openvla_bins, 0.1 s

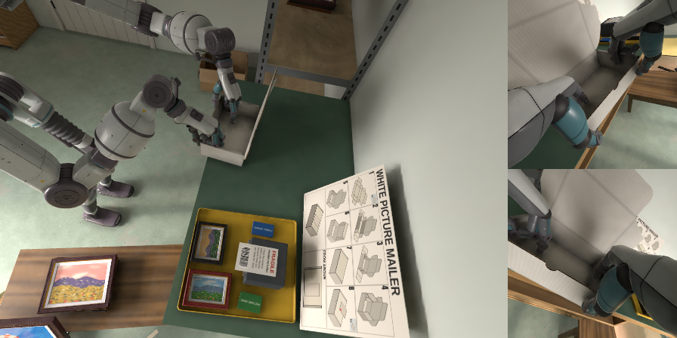R -161 -90 943, 1 58 81, 96 22 -17, 34, tips 22 21 154, 21 98 155, 8 53 93. L -127 -234 1056, -34 56 76, -70 -69 19, 45, tips 22 -21 153, 18 -119 154, 8 -55 93. Base. Camera 1692, 12 -50 -86

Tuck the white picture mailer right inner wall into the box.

129 131 126 128 128 127 66 128 130 127 129 127 128 128 128 128 129 129 123 125 133 125 79 128 128 128 130 137 129 128 128 128 128 128 128
